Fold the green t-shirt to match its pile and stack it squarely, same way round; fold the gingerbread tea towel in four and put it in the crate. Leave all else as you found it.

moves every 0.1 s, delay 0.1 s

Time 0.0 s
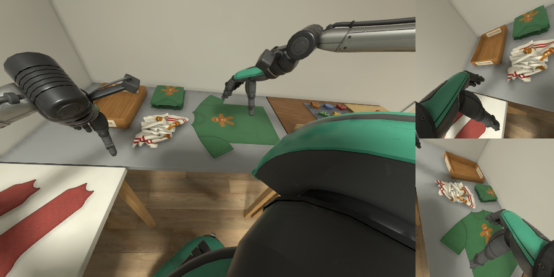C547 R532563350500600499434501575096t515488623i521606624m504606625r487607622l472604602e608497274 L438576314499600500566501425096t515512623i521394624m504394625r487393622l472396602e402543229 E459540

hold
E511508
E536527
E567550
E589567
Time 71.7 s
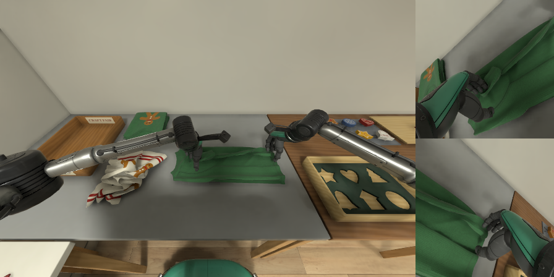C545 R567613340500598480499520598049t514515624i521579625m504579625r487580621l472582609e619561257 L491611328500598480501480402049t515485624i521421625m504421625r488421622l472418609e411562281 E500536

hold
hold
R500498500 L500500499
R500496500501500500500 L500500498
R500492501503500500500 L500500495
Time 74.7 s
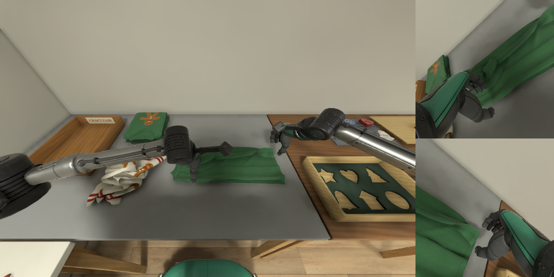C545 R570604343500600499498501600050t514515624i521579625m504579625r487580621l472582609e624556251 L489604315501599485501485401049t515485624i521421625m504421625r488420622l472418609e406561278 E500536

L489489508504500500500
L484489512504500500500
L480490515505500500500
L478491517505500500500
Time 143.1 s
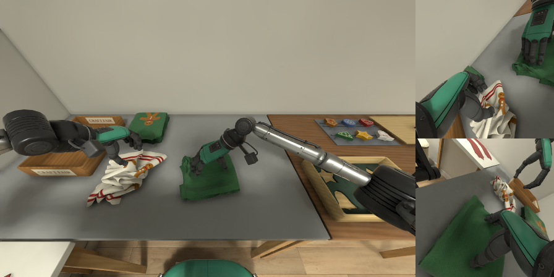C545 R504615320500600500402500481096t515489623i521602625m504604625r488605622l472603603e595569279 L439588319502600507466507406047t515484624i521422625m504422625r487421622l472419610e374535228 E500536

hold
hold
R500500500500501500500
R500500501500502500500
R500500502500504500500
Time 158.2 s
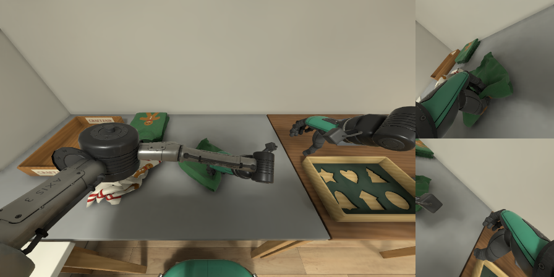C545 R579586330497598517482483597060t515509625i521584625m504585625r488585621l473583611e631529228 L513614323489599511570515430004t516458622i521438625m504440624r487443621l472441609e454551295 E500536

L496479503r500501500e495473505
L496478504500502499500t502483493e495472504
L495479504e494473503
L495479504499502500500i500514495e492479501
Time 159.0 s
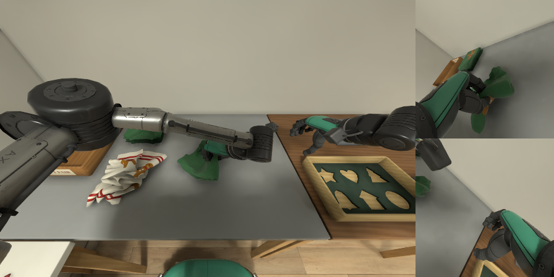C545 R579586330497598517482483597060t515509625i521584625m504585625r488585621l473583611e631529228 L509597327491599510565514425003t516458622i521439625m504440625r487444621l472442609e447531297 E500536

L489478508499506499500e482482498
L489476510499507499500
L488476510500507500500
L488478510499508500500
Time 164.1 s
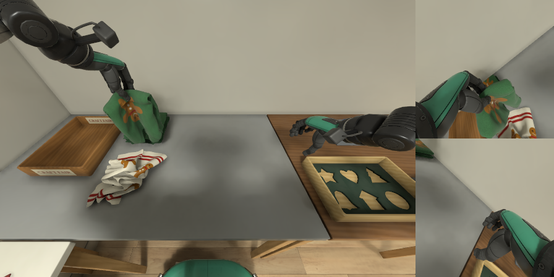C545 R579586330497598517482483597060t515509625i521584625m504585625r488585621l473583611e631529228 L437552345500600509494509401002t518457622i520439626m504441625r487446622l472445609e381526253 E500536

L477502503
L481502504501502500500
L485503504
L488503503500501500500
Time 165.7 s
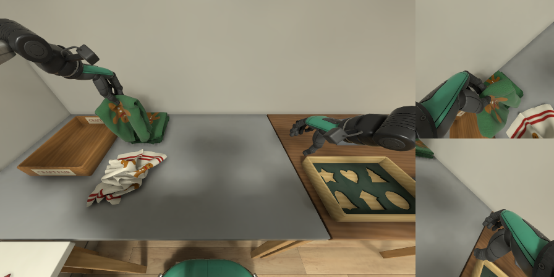C545 R579586330497598517482483597060t515509625i521584625m504585625r488585621l473583611e631529228 L422562356501600508487508401002t518457622i520439626m504441625r487446622l472445609e381529253 E500536

hold
hold
hold
hold
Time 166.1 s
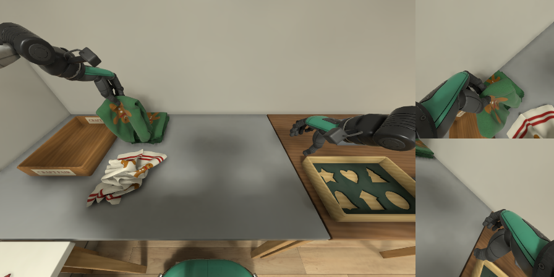C545 R579586330497598517482483597060t515509625i521584625m504585625r488585621l473583611e631529228 L422563356501600508487508401002t518457622i520439626m504441625r487446622l472445609e381529253 E500536

hold
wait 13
L500500498
L500501495
L500503491
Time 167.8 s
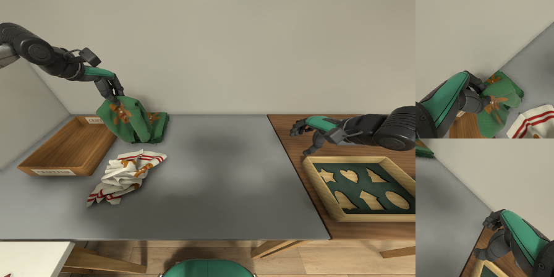C545 R579586330497598517482483597060t515509625i521584625m504585625r488585621l473583611e631529228 L422563355501600508487508401002t518457622i520439626m504441625r487446622l472445609e380529252 E500536

L499504489
L499504490
L499504494
L500506499
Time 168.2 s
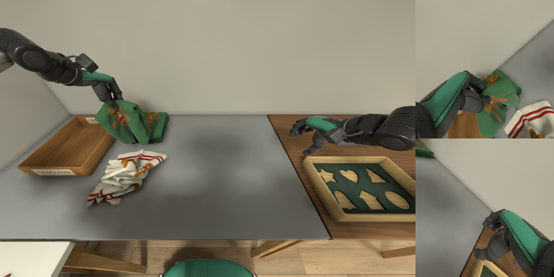C545 R579586330497598517482483597060t515509625i521584625m504585625r488585621l473583611e631529228 L422565352501600509488509401002t518457622i520439626m504441625r487446622l472445609e379530249 E500536

L500508505
L500508510
L500508514
L500508516
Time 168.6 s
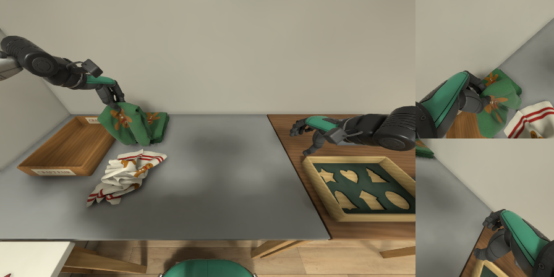C545 R579586330497598517482483597060t515509625i521584625m504585625r488585621l473583611e631529228 L421568355501600508488508401002t518457622i520439626m504441625r487446622l472445609e380530252 E500536

L500508517
L499506517501500499500
L500504517
L500503517e507498513
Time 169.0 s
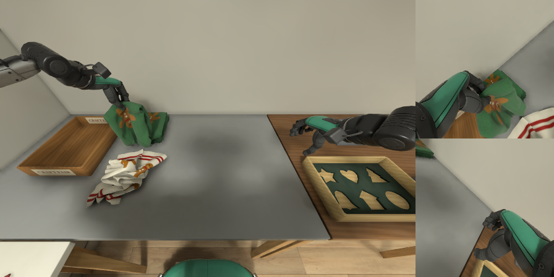C545 R579586330497598517482483597060t515509625i521584625m504585625r488585621l473583611e631529228 L421571362502600508487509401002t518457622i520439626m504441625r487446622l472445609e382531257 E500536

L500503518e508495513
L500502520501500500500e509497514
L500501520502500500500
L499504519
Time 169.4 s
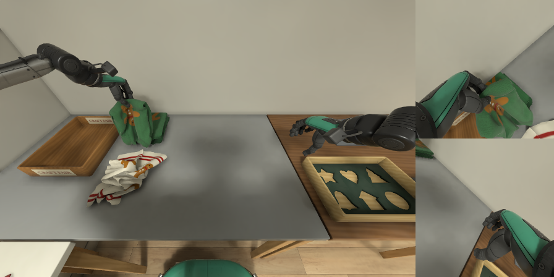C545 R579586330497598517482483597060t515509625i521584625m504585625r488585621l473583611e631529228 L421573371502600509487509401002t518457622i520439626m504441625r487446622l472445609e386530263 E500536

L499504518
L500505517501500500500
L500505516502500500500
L500507516
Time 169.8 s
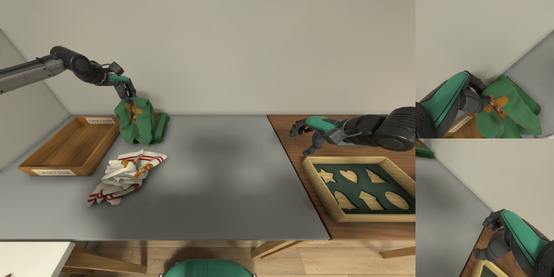C545 R579586330497598517482483597060t515509625i521584625m504585625r488585621l473583611e631529228 L421575378501599510487510401002t518457622i520439626m504441625r487446622l472445609e390531269 E500536

L500507515502500500500
L500509514502500500500i500517494
L500509514
L500510514502500500500
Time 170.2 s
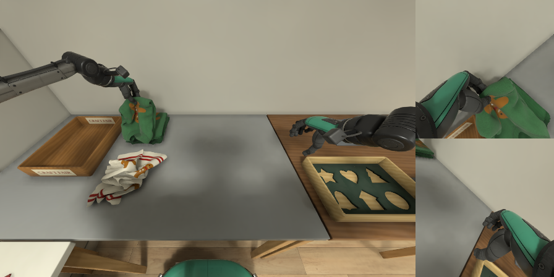C545 R579586330497598517482483597060t515509625i521584625m504585625r488585621l473583611e631529228 L421579384502599512487512402002t518457622i521439626m504441625r487446622l472445609e394533273 E500536

L500510514r500501500
L499512513502500500500
L500512513
L500514513502499499500
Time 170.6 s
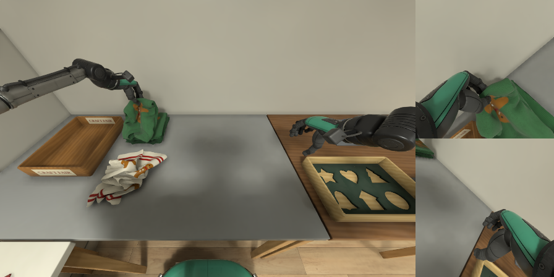C545 R579586330497598517482483597060t515509625i521584625m504585625r488585621l473583611e631529228 L420584390502599514487514402002t519457622i522439626m504441625r487447622l472445609e398536277 E500536

L500515514
L500516513502500500500
L499514512
L499510508502500500500
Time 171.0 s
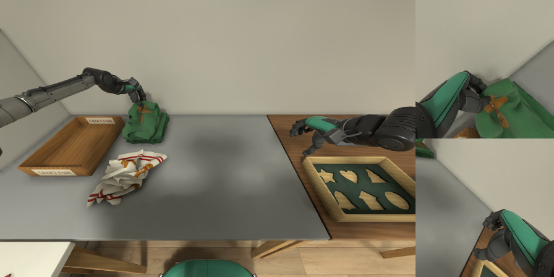C545 R579586330497598517482483597060t515509625i521584625m504585625r488585621l473583611e631529228 L420590395502599516487516402002t519457622i522439626m504441625r487447622l472445609e402539281 E500536

L500506505
L500503502
hold
hold
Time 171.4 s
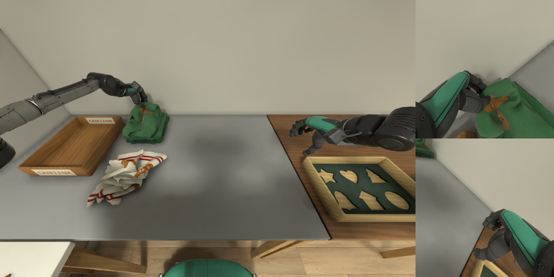C545 R579586330497598517482483597060t515509625i521584625m504585625r488585621l473583611e631529228 L420592397502598517488517402002t519457622i522439626m504441625r487447622l472445609e404540282 E500536

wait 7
L500501501
L500503503500501500500
L501505504500502500500
L502506506500502500500
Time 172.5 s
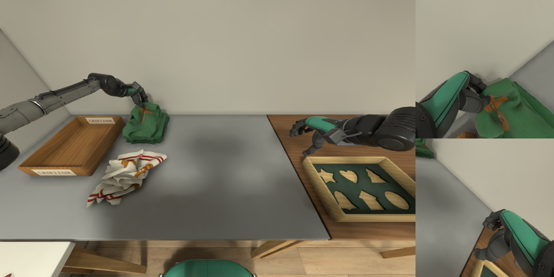C545 R579586330497598517482483597060t515509625i521584625m504585625r488585621l473583611e631529228 L420593398502598517486517402002t519457622i522439626m504441625r487447622l472445609e405541283 E500536

L502508507500503500500
L502509508500503500500
L501509509501503500500
L501507509501502500500
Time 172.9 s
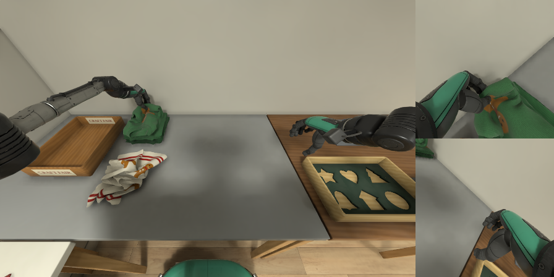C545 R579586330497598517482483597060t515509625i521584625m504585625r488585621l473583611e631529228 L421597401503599517482517403002t519457622i522439626m504441625r487447622l472445609e411544287 E500536

L501506507
L502503506500501500500
L501502505501501500500t498487494i499514495m500505498r500499500l500499500
L501501504503500499500t497500500i499506498m500501500r500495500l500494500
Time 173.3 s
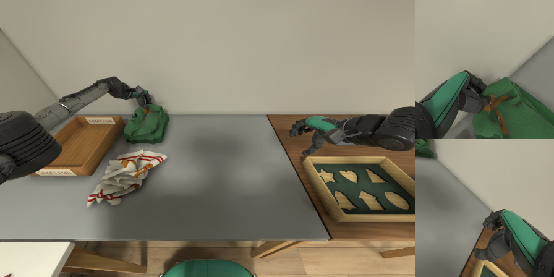C545 R579586330497598517482483597060t515509625i521584625m504585625r488585621l473583611e631529228 L421599404503598517481518403002t519457622i522439626m504441625r487447622l472445609e418546290 E500536

L500500503505499499500t496509502i499501499m500498501r500492500l501494500
L499500503507499499500t497509502l500493500
L499500502509498499500t498512501i500496499m500494500r500493500l500493500e482501492
L500500502509498498500t498507501i500498500m500498500r500498500l500497500
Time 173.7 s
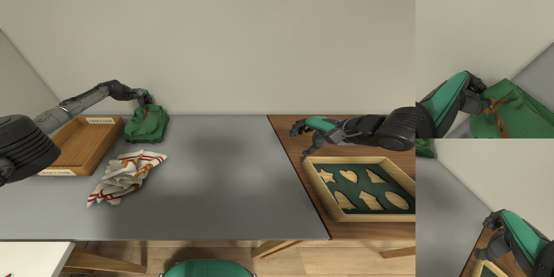C545 R579586330497598517482483597060t515509625i521584625m504585625r488585621l473583611e631529228 L421599406504596527483527405014t515468625i521439625m504438626r487438622l472436609e413547287 E500536

L500500501509498498500t499508500i500494500m500494500r500494500l500494500
L500500502509498498500t500501500i500498501m500498500r500497500l500497500
L500500502508498498500t501503499i500495500m500495500r500494500l500494500
L500501503508498499500t501500500i500498500m500498500r500498500l500498500
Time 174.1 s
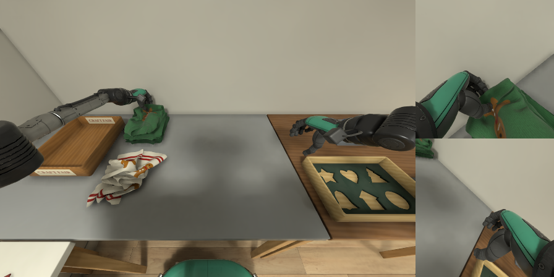C545 R579586330497598517482483597060t515509625i521584625m504585625r488585621l473583611e631529228 L422599407506592538486539409025t515473625i521434626m504434625r487433622l472431609e409548284 E500536

L499501504508497499500t500504500i500496500m500496500r500496500l500496500
L499501504508497499500t500502500i500498500m500498500r500498500l500498500
L499501504508497499500t500504500i500496500m500496500r500496500l500496500
L501500504509497499500t500501500i500498500m500499500r500499500l500498500
